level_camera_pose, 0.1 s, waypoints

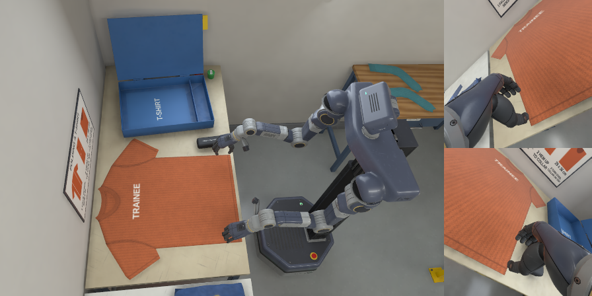R 163 1591 982, 0 100 0, -99 0 -11, 52, tips 15 14 124, 21 80 126, 4 80 125, -12 81 122, -28 83 109. L 213 1590 536, 0 100 0, 99 1 11, 52, tips 15 -13 124, 21 -80 126, 4 -81 125, -12 -81 121, -27 -83 110. Base. Camera 2462, 8 84 53, 100 -10 0
R541898496500600500401500489052t500500500i500500500m500500500r500500500l500500500 L553898384500600500599501511052t500500500i500500500m500500500r500500500l500500500 B500500500

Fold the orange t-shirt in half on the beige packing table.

R542908496500600500401500488051 L553908384500600500599500511053l499499500 B500500499
